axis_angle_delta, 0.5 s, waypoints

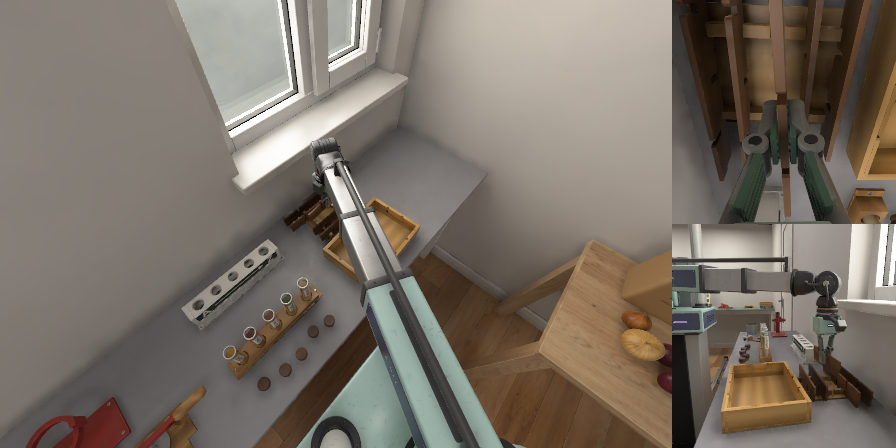R 409 646 103, 0 0 -100, 8 -100 0, 5. Base. Head 44 57. Camera 6 218 856, 40 38 -84, 69 -73 0

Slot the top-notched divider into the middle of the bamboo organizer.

position: 1.0 -8.4 0.7; rotation: 0.00 0.00 1.00 37.6; gripper: 0.0
base: 0.0 0.0 0.0
